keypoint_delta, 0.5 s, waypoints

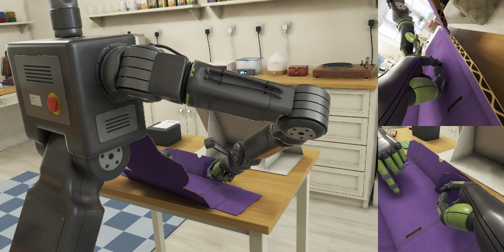R 30 514 1031, -49 86 14, 10 -10 99, 0, tips 33 78 94, 29 110 121, 5 40 64, -10 38 58, -22 38 55. L -115 541 1136, 44 90 -2, -62 32 71, 0, tips 33 -78 95, 29 -110 121, 5 -40 64, -10 -38 59, -22 -37 54. Base. Camera 1335, -2 29 96, 100 8 0

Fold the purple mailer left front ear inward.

R500501500500499501500499501t500501500i501500500m500500500r500500500l500500500 L500505500496502505495503504t500500500i501511504m500500500r500500500l500501500 B500500500
